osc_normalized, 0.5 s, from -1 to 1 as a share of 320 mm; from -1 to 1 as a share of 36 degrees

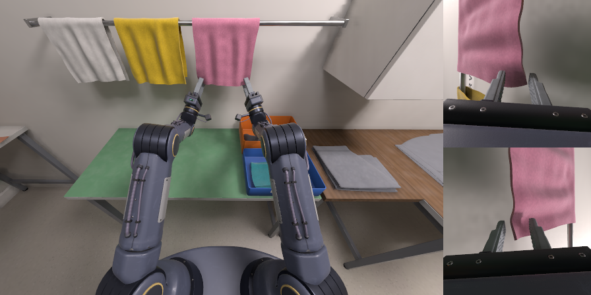R 749 -110 347, 71 32 63, -67 0 74, 38. L 753 94 345, 70 -33 63, 67 -1 -75, 37. Base. Head 0 45. Camera 55 0 623, 70 0 -71, 0 -100 0

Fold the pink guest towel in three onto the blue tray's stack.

[0.000, 0.000, 0.000, 0.000, 0.000, 0.000, 0.66, 0.001, 0.000, 0.000, 0.000, 0.000, 0.000, 0.70, 0.000, 0.000, 0.000, 0.000, 0.000]
